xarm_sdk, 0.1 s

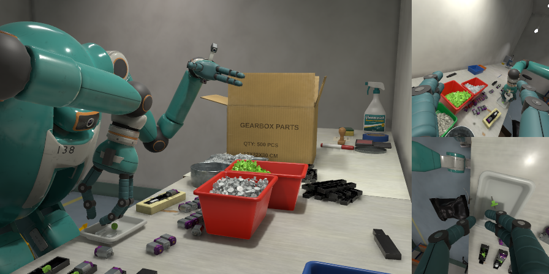R 336 -176 41, -20 -24 -95, 96 15 -24, 15, tips 0 -17 146, 12 16 147, -12 15 147. L 406 271 316, 56 -82 -7, -78 -56 27, 126, tips 0 75 145, 12 -74 147, -12 -74 147. Camera 816 -807 316, -37 91 -16, 93 38 0
right.set_servo_cartesian([335.5, -175.7, 41.3, -165.7, 11.3, 101.8])
right.set_gripper_position(102)
right.move_thumb(0.0, -16.5, 145.7)
right.move_index(11.5, 16.2, 147.0)
right.move_middle(-11.5, 15.2, 146.9)
left.set_servo_cartesian([405.5, 271.4, 315.5, 104.6, -74.0, 20.4])
left.set_gripper_position(850)
left.move_thumb(0.0, 75.2, 145.4)
left.move_index(11.5, -74.1, 146.5)
left.move_middle(-11.5, -74.1, 146.5)

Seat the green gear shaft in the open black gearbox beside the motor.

right.set_servo_cartesian([331.7, -176.0, 34.4, -162.8, 10.5, 93.0])
right.set_gripper_position(103)
right.move_thumb(0.0, -16.6, 145.7)
right.move_index(11.5, 16.1, 147.1)
right.move_middle(-11.5, 15.2, 147.1)
left.set_servo_cartesian([405.6, 271.1, 315.7, 104.7, -74.0, 20.3])
